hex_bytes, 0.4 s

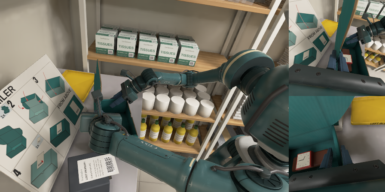R -79 525 657, -73 66 -16, -22 0 98, 26. L -99 418 455, -25 46 86, 97 12 22, 7. Base. Camera 590, 8 58 81, 99 -13 0

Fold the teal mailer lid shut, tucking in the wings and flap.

800800800800800800C428077F77FA800800800FFF800800800
